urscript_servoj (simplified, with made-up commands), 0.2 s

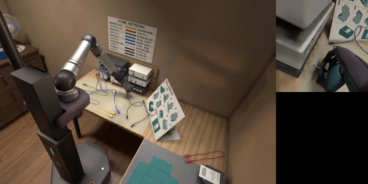R joints -14 72 -26 87 -38 18 140, 599 -142 49, 26 5 -96, -1 -100 -5, 0, tips 18 35 106, 19 55 108, 7 45 63, -10 43 56, -22 42 51. Torso joints 783. Base. Camera -411 -650 997, 71 29 -64, 45 -89 9
servoj([-0.2526, 1.2624, -0.4606, 1.5199, -0.6638, 0.3081, 2.4413])
rq_move(255)
set_thumb([0.018, 0.035, 0.106])
set_index([0.019, 0.055, 0.108])
set_middle([0.007, 0.045, 0.063])
set_ring([-0.010, 0.043, 0.056])
set_little([-0.022, 0.042, 0.051])
set_torso([0.783])
set_base([0.000, 0.000, 0.0000])

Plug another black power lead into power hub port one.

servoj([-0.2475, 1.2605, -0.4550, 1.5179, -0.6640, 0.3131, 2.4354])
set_thumb([0.019, 0.051, 0.098])
set_index([0.022, 0.039, 0.096])
set_ring([-0.010, 0.043, 0.055])
